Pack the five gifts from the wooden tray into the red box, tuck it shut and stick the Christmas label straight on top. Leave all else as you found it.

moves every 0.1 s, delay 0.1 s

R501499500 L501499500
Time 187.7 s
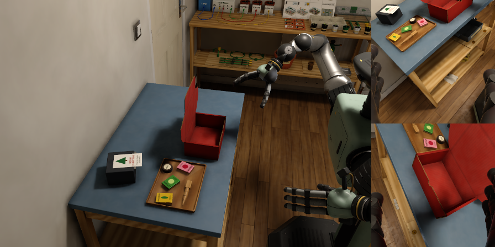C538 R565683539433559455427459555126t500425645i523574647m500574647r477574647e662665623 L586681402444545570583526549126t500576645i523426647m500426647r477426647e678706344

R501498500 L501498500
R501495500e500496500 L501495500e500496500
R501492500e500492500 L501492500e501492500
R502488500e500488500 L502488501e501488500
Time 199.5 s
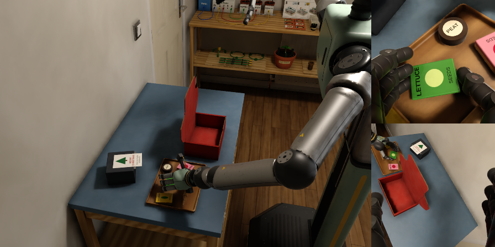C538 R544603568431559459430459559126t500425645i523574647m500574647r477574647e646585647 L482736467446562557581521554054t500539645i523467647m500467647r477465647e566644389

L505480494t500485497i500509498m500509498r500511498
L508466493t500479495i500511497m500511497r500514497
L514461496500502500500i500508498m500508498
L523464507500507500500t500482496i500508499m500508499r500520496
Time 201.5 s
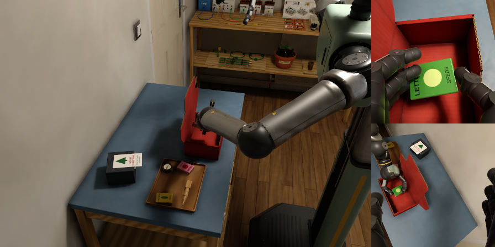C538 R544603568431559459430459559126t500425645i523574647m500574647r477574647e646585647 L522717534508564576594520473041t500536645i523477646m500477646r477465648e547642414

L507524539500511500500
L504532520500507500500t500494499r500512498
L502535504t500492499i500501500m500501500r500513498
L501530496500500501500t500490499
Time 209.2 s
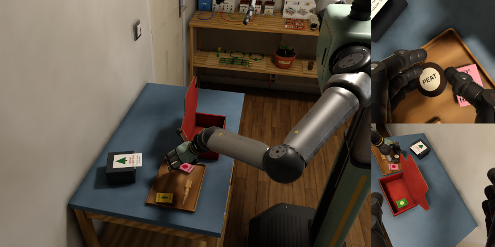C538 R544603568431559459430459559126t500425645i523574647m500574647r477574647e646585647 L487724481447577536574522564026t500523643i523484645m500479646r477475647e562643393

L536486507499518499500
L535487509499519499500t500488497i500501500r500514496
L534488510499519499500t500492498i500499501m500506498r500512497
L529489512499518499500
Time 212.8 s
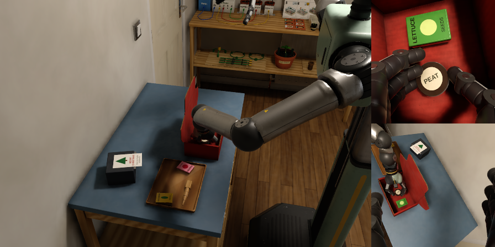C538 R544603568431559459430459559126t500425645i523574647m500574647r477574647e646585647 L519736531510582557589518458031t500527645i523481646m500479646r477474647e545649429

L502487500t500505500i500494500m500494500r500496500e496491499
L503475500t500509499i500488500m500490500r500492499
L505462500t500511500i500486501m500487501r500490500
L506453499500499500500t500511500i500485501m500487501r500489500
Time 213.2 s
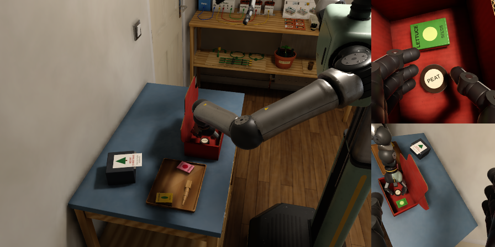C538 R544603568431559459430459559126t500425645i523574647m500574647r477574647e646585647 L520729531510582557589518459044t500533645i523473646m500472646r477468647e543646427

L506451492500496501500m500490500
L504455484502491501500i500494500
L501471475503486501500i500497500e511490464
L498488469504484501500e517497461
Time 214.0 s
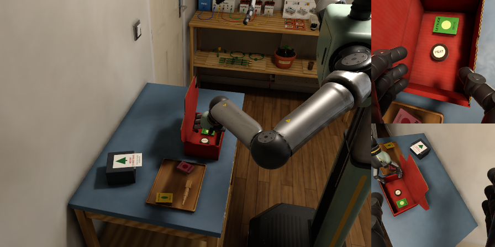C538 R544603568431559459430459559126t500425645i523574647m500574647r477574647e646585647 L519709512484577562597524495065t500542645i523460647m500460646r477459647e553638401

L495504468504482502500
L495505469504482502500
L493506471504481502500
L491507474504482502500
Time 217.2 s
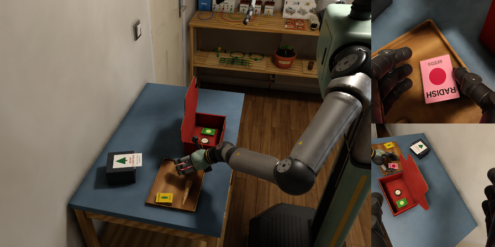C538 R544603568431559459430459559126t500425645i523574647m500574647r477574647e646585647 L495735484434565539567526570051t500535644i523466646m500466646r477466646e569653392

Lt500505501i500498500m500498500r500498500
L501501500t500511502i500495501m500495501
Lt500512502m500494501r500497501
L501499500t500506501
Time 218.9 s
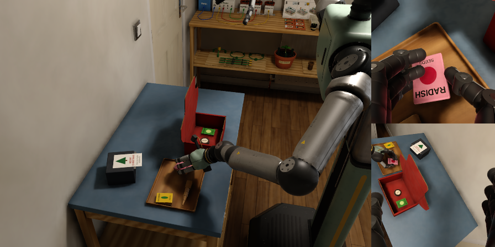C538 R543604568431559459430459559126t500425645i523574647m500574647r477574647e646585647 L495731482435564540567525569024t500523644i523482645m500482645r477470647e570651390

L521468509500514500500t500494498i500499500m500499500r500515496e502479487
L527479516500517500500t500490497i500501500m500502500e502486492
L527485520500518500500t500492498i500501500m500501500r500512498
L524489523500519500500t500493498r500511498
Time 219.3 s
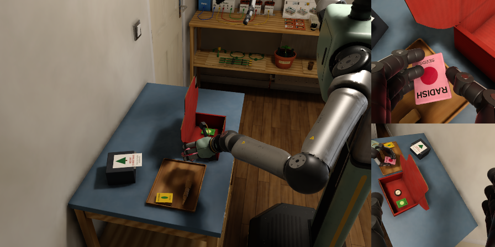C538 R544603568431559459430459559126t500425645i523574647m500574647r477574647e646585647 L504716487444564552580526554026t500525644i523481645m500481645r477471647e571642384

L522491527501519500500t500492498r500513497
L518494529501518499500t500491498m500501500r500514497
L515496531500518499500t500488497i500503500m500503499r500516496
L512497533500519500500t500487496m500504499r500517496
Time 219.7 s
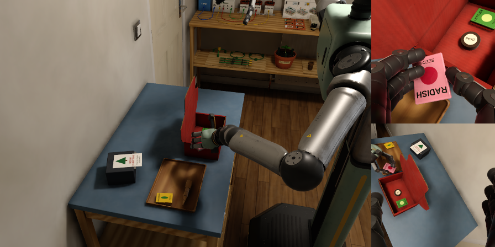C538 R544603568431559459430459559126t500425645i523574647m500574647r477574647e646585647 L513713500461564566592525529025t500525644i523482645m500482645r477471647e569641385

L511499535500519500500t500489497m500503500e478504523
L509499536500519500500t500490497m500501500e476503527
L508499536500518500500t500491497i500499500m500499500r500516496e477504530
L509500536500518500500t500492498m500498500
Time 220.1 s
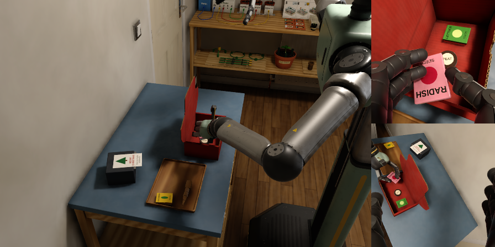C538 R544603568431559459430459559126t500425645i523574647m500574647r477574647e646585647 L517713515481564574597526502022t500524644i523484645m500484645r477471647e560643395

L509500537500519500500t500493498
L508500537500519499500i500499500r500515496
L508501537500518500500
L509507537500518500500t500497500i500497501m500498501r500511498
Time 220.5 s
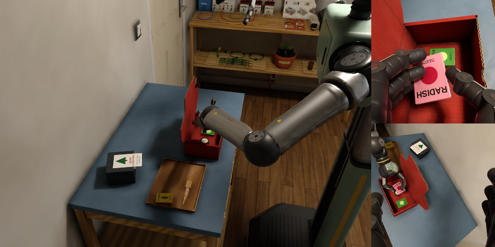C538 R544603568431559459430459559126t500425645i523574647m500574647r477574647e646585647 L520714532503564577594525475025t500525644i523483645m500483645r477471647e551645410

L509517536500517500500e482502551
L507528529500513500500t500496499
L505536517t500493498i500500499
L503534506t500491498m500501500r500511498
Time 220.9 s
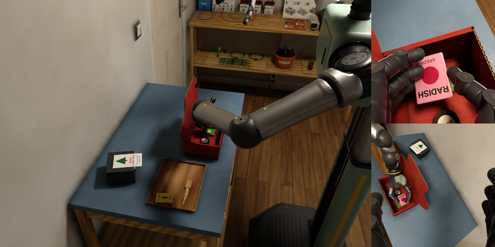C538 R544604568431559459430459559126t500425645i523574647m500574647r477574647e646585647 L523723546519564574586526456028t500527645i523481646m500481646r477472647e543647430

L502526500500500500500t500490497i500502499m500502499r500512497
L501515499t500492498i500501501m500501500r500511498
L501506499t500495499i500499501m500499500r500510498
Lt500496499
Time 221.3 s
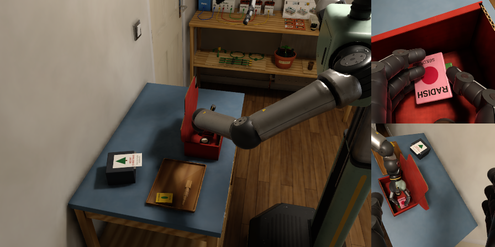C538 R544603568431559459430459559126t500425645i523574647m500574647r477574647e646585647 L524733547520564574586525456026t500526645i523482645m500482645r477471647e545653436

hold
hold
Lm500499500
L501499498
L501499497
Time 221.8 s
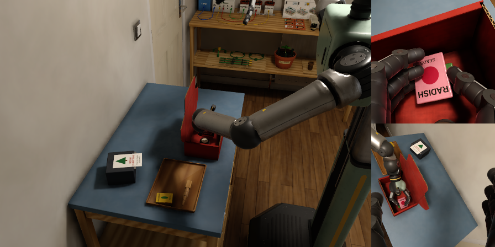C538 R544603568431559459430459559126t500425645i523574647m500574647r477574647e646585647 L524734547519564574586525456028t500526645i523481646m500481645r477472647e545653436

hold
hold
hold
Lt500497499r500505499
L501498499t500499500r500501500
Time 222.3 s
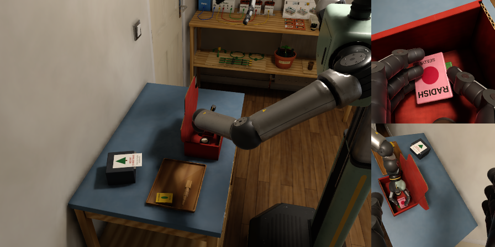C538 R544603568431559459430459559126t500425645i523574647m500574647r477574647e646585647 L524734547519564574586525456029t500527645i523481646m500480645r477472647e545653435

L501497499t500501500m500499500r500499500
L500497499i500499500
L500497499t500501500i500498500m500498500r500499500
L501496499t500502500i500497500m500498500r500499500
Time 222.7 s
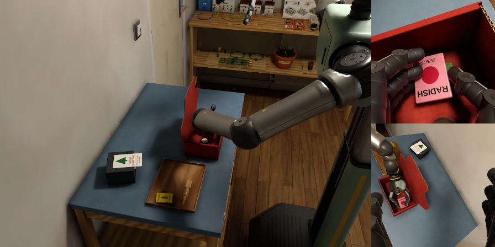C538 R544603568431559459430459559126t500425645i523574647m500574647r477574647e646585647 L524733547519564574586525456031t500528645i523480646m500479646r477470647e545653435

L501488497t500505500i500494500m500494500r500495500
L501477495t500508500i500488501m500489501r500493500
L501464494t500510500i500486501m500486501r500491499e494482486
L503456492500500500500t500511500i500485501m500486501r500490499e494478483
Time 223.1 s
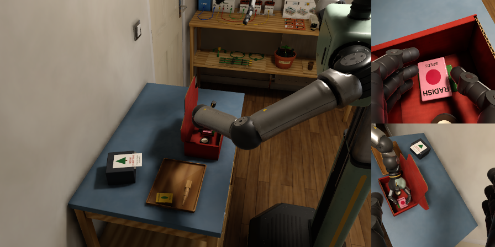C538 R544603568431559459430459559126t500425645i523574647m500574647r477574647e646585647 L524726546519564574586526456044t500533645i523472646m500472646r477465647e545651433

L501454484499500500500t500512500i500487500m500487500r500489499e496477478
L500458475498499500500t500512500i500487500m500487500r500489500e499477473
L497471463497498500500t500510500i500490500m500490500r500492500
L495486453495498500500r500496500
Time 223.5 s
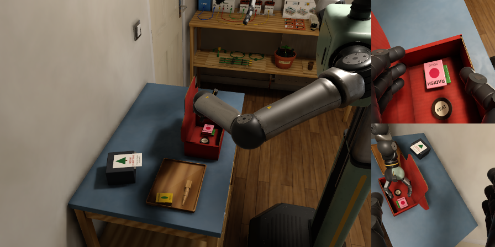C538 R544603568431559459430459559126t500425645i523574647m500574647r477574647e646585647 L524707538518566573587525457073t500546645i523455647m500455647r477452647e543641422

L494497448494498500500r500499500
L494501448495498500500r500501500
L494502448495498500500e513487470
L494503448494497500500e512485473
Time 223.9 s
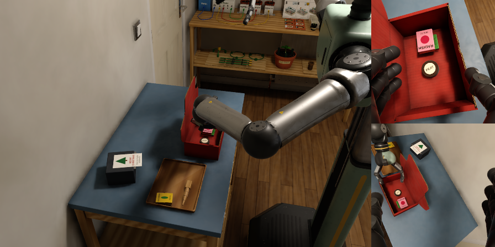C538 R544603568431559459430459559126t500425645i523574647m500574647r477574647e646585647 L522706515515572568588522458081t500550645i523451647m500452647r477451647e548635407

L491504449494497500500
L490505449494498500500
L485506451494497500500
L481508454494497500500
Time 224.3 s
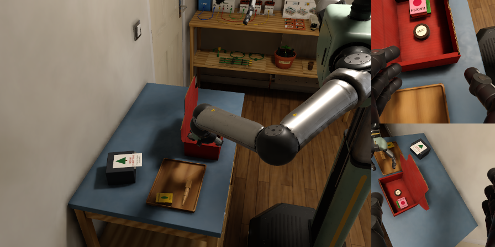C538 R544603568431559459430459559126t500425645i523574647m500574647r477574647e646585647 L517708493512577562590518460081t500550645i523451647m500452647r477451647e555630395

L476510457494497500500
L472512460494497500500
L469513463494498500500e492495509
L467514464493498501500e489495513
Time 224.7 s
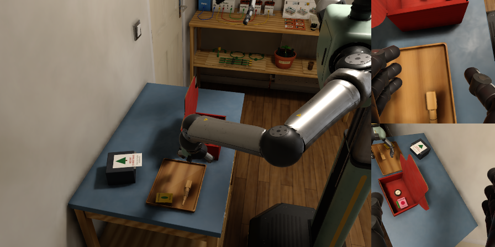C538 R544603568431559459430459559126t500425645i523574647m500574647r477574647e646585647 L506714474509582556592515463081t500550645i523451647m500452647r477451647e557628392

L466514465493497501500e488498516
L468514465494497500500e486500519
L468513465494497501500
L467513465494497501500
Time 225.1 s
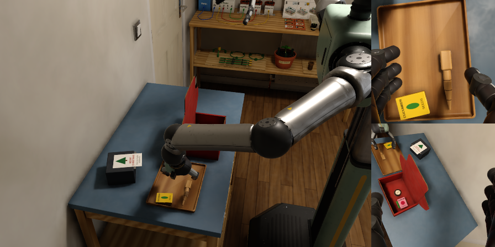C538 R544603568431559459430459559126t500425645i523574647m500574647r477574647e646585647 L491721458507587549593512465081t500550645i523451647m500452647r477451647e551626399

L468514468494497501500
L472516475494497501500
L483515492
L495514506498499501500
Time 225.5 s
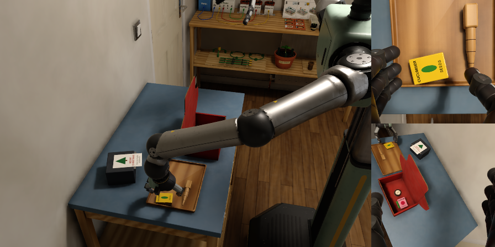C538 R543603568431559459430459559126t500425645i523574647m500574647r477574647e646585647 L478728445505591542594510468081t500550645i523451647m500452647r477451647e544629411

L501509508
hold
hold
hold
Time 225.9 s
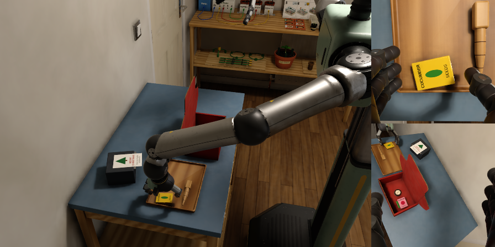C538 R544603568431559459430459559126t500425645i523574647m500574647r477574647e646585647 L477731447504591541594510469081t500550645i523451647m500452647r477451647e543631416

hold
hold
L502499501
hold
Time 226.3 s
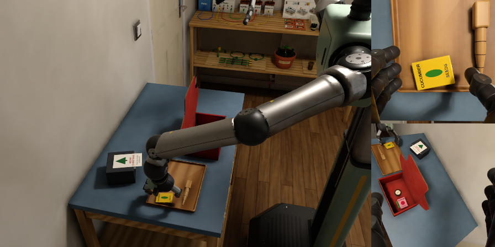C538 R544603568431559459430459559126t500425645i523574647m500574647r477574647e646585647 L477731447504591541594510469081t500550645i523451647m500452647r477451647e543631415

hold
L502499500
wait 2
Rt500503500i500497500m500497500r500497500 L501507502500499500500t500496500i500503500m500503500r500503500
Rt500507500i500493500m500493500r500493500 L501514502t500493500i500506500m500507500r500507500
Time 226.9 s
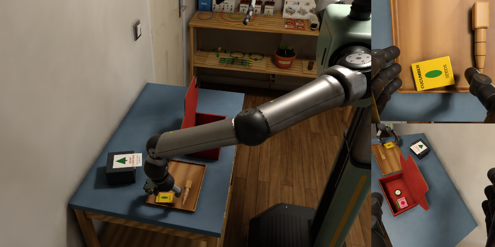C538 R544603568431559459430459559126t500425645i523574647m500574647r477574647e646585647 L477731447504591541594510469081t500550645i523451647m500452647r477451647e543631415

Rt500509500i500491500m500491500r500491500 L502515502500499500500t500490500i500509500m500510500r500510500
Rt500510500i500490500m500490500r500490500 L501511501t500490500i500511500m500511500r500511500
Rt500509500i500490500m500490500r500490500 L502507500i500512500m500511500r500511500
Rt500508499i500489499m500489499r500489499 Lt500493500i500510500m500505500r500505500
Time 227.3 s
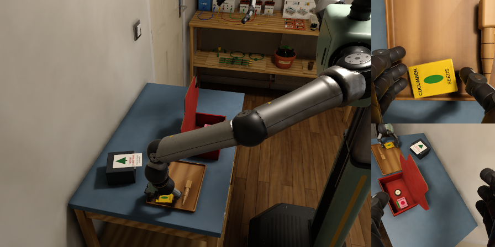C538 R544603568431559459430459559112t500434646i523564647m500564647r477564647e646585647 L477737448504591541595510470064t500542645i523460647m500461647r477460647e542635419

Rt500506499i500489499m500489499r500489499 Li500505500m500499500r500505500
Rt500506500i500489500m500489500r500489500 L503498499t500497499i500501499m500502499r500502499
Rt500507500i500490500m500490500r500490500 L504489497t500495498i500501499m500505499r500504499
Rt500508499i500489500m500489500r500489500 L506477494t500494498i500502499m500507499r500505499
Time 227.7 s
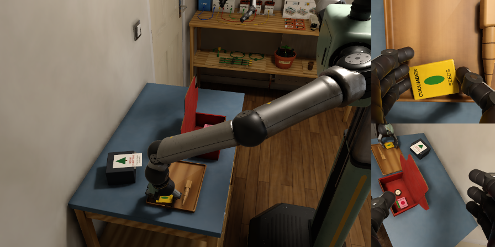C538 R544603568431559459430459559091t500442645i523550646m500550646r477550646e646585647 L477737448503591541595510470059t500538646i523468647m500462647r477465647e543635419

Rt500509500i500489500m500489500r500489500 L511464494t500493499i500503500m500505500r500506499
Rt500510500i500488500m500488500r500488500 L518459499500501500500t500493499i500503500r500508499e510476467
Rt500510500i500488500m500488500r500488500 L526467515501502500500t500492499i500503500m500504500e510481472
Rt500510500i500489500m500489500r500489500 L532480532501503499500t500491499i500503500m500505500r500509499
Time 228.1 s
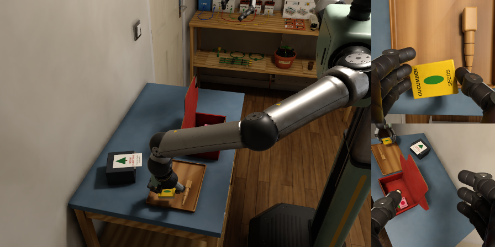C538 R544603568431559459430459559069t500451645i523537646m500537646r477537646e646585647 L481724447503591541595510470054t500537645i523471646m500465646r477465647e547627406

R500501501497502498500t500510500i500495500m500495500r500495500 L535488541501504499500t500489499m500506500r500510499
R498502502494504496500t500510500i500496500m500496500r500496500 L534490542502504500500
R497502501491507493500t500511500 L534491542502503500500t500488498i500503499m500508499r500512498
R497502500489509492500t500501500i500499500m500499500r500499500 L534491541502503499500t500487497m500509498r500513498
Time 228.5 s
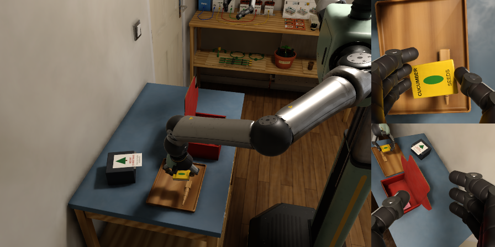C538 R543604568431560459431464563049t500462645i523528647m500528647r477528647e646585647 L495717463505590542593511465053t500536645i523473646m500465647r477465647e551625398

R497503499487509491500t500506499i500496500m500496500r500496500 L533491542502503500500t500486497i500503499e497501504
R497504500486510490500t500502500i500499500m500499500r500499500 L532492545502503500500e494502509
R497503501487510491500t500505500 L528493546502504500500t500484497i500502500m500511498r500514498e490505516
R496503501487510491500t500503500i500499500m500499500r500499500 L525495549502504499500e487506522
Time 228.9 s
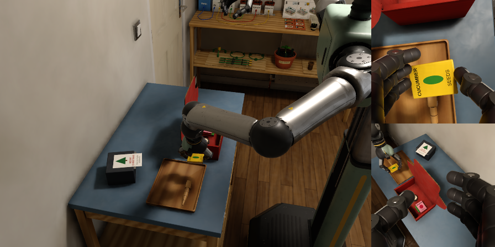C538 R541606568434562457437487577040t500468645i523525646m500525646r477525646e644585646 L509714482508589544592511462053t500536645i523476645m500465647r477465647e551626399

R496504501487509490500t500510498i500496499m500496499r500496499 L520498550502503499500t500483496i500502500m500512498r500515497e485508528
R496504500487509490500t500502500i500501500m500501500r500501500 L517500552502503500500e484508533
R496503500487510490500t500501500 L515501553502503500500t500481496i500502500m500513498r500516497
R497504500487510490500 L513504551501503500500
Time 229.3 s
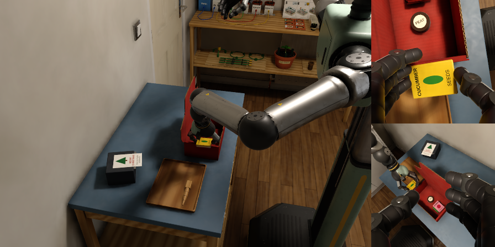C538 R539608568437563454449512585032t500474644i523523646m500523646r477523646e642585646 L518713505511588546590511457053t500535645i523478645m500465647r477465647e545629410

R497504500488510491500 L510512548501503500500r500517497
R497504500488510491500 L507522543502503500500t500482496
R496504500487510490500 L501533529t500483497r500516497
R496504499487510489500 L496539514i500499500e500517524
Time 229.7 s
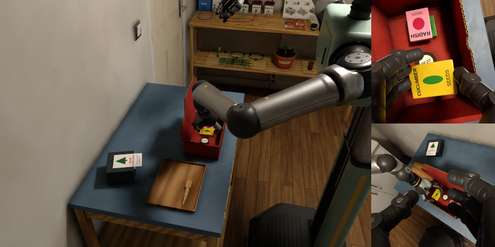C538 R537610569439563452466534588035t500473645i523526646m500526646r477526646e640586647 L522719526514587547588511453053t500535645i523479645m500465647r477465647e540635428

R496504498488510490500 L495532504t500484497m500512498
R497503498489509491500 L498521500
R499501499493506495500 L501511499
R501500499498502498500 L501503498500500501500t500485497
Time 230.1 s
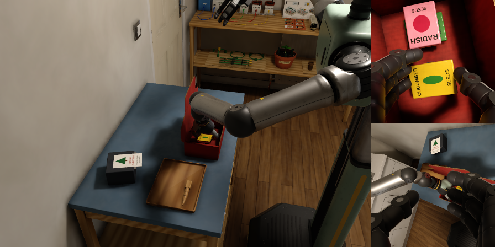C538 R535612569442563449486554583035t500473645i523526646m500526646r477526646e638587647 L520733531514587547588511453053t500535645i523479645m500465647r477465647e540641435

hold
hold
hold
hold
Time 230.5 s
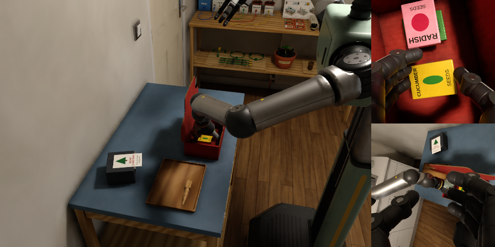C538 R535612569442563449489556582035t500473645i523526646m500526646r477526646e638587647 L520734531513587547587512453053t500535645i523479645m500465647r477465647e540642435

R501499498
R501498497
hold
hold
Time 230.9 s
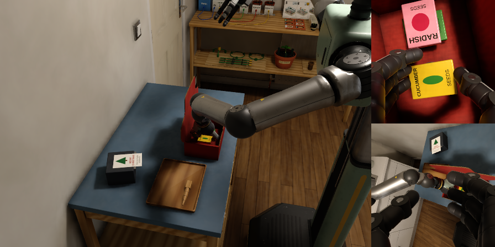C538 R535612569442564449489556582035t500473645i523526646m500526646r477526646e638587647 L520734531513587547587513453053t500535645i523479645m500465647r477465647e540642435

R501499499
hold
R500501499497502498500 L501500498t500492499m500506499r500508499
R498503499492507494500 L501499498t500499500m500501500r500501500
R497504500489510490500 Lt500501500i500499500m500499500r500499500
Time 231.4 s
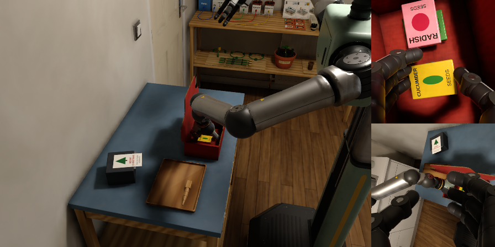C538 R535612569443563448490558581035t500473645i523526646m500526646r477526646e638587647 L520734531513587547587513453053t500535645i523479645m500465647r477465647e540642435

R496505500488510489500 L500498499m500499500
R496505500488510489500 Lt500501500i500498500m500498500r500499500
R496505500488510489500e496499499 L501498499t500501500i500498500m500498500
R496505500488510489500 L502491499t500505500i500494500m500495500r500496500
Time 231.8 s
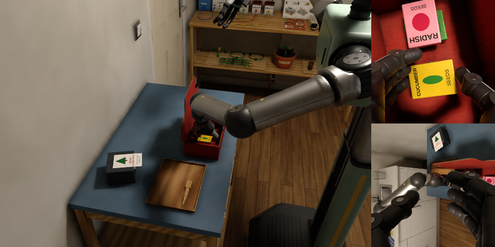C538 R533615570445563446512571570035t500473645i523526646m500526646r477526646e636588647 L520733531513587547588512453056t500537645i523478645m500464647r477462647e540642435

R497505500489510489500 L503480499t500509500i500487501m500492500r500492500
R497505499489510489500 L504468499t500510500i500480501m500490500r500490500
R497505500489510489500 L506456500t500507500i500483501m500494500r500494500
R496505500489510489500 L506450495499499500500m500498499r500499499e495475490
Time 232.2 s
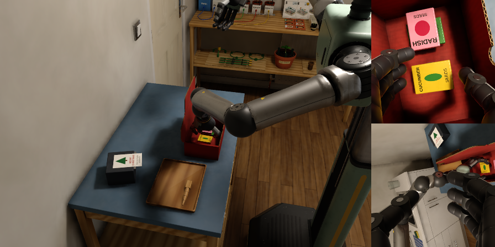C538 R530618570447563443535577553035t500473645i523526646m500526646r477526646e635589647 L521726531513587547588512453070t500544645i523466646m500456647r477456647e539638433

R497506500489510489500 L503451487497498501500t500501500e496471487
R497506500489510488500 L497464473495497502500i500498500
R496506501489511488500 L491484458493495502500
R496506500489510489500 L487499450491494502500
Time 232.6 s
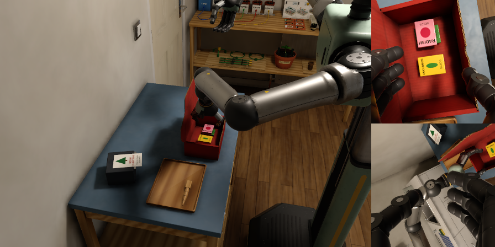C538 R529621571450563440556576533035t500473645i523526646m500526646r477526646e634590647 L521706525510589544589512455075t500547645i523455646m500455646r477455646e538627426

R496507499489510489500 L485506447491494503500
R496506501490510488500 L485509448491494503500e506492480
R497506501490510488500 L485510449490494503500
R497507501489510488500 L484512448490493504500
